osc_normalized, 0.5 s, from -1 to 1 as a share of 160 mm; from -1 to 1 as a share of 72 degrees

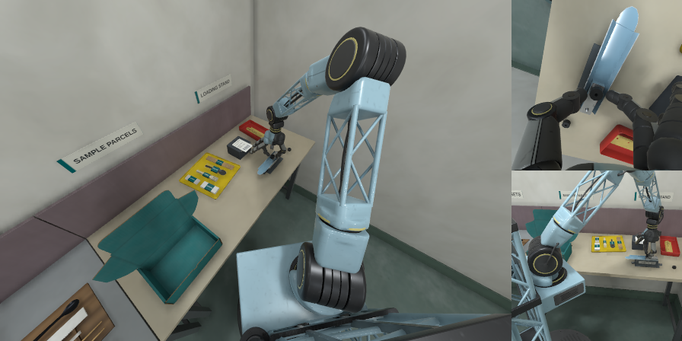R 724 -23 87, 0 0 -100, 42 91 0, 33, tips 0 -29 176, 30 124 157, 0 27 178, -30 124 157. Camera 16 191 819, 63 -10 -77, -15 -99 0

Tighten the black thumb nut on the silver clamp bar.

[-0.001, 0.001, 0.001, -0.003, -0.001, 0.740, 0.57, 0.000, 0.000, 0.000, 0.000, 0.000, 0.000, 0.000, 0.000, 0.000, 0.000, 0.000, 0.000]
